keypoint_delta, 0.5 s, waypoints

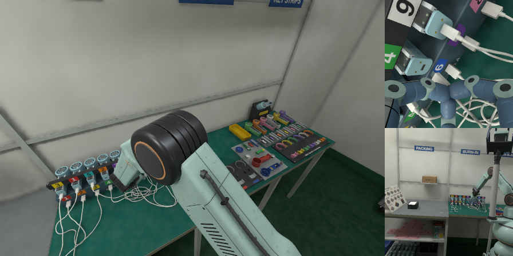R -293 635 460, -25 77 59, 35 64 -69, 0, tips 0 -6 131, 8 4 132, -8 4 133. Base. Camera 731, 0 59 81, 100 0 0

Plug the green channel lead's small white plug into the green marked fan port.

R495499510497501498494496504t500505497i491495493m509495493 B500500500
